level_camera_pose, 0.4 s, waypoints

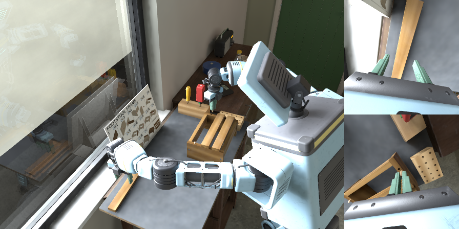R 196 1070 1398, 0 100 0, 72 0 69, 6. L -273 1150 958, 1 100 0, 92 -1 -40, 64. Base. Camera 2078, -2 62 78, 100 4 0
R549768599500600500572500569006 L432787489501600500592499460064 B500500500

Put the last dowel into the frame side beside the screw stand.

R548770599500600500572500569000 L432787490
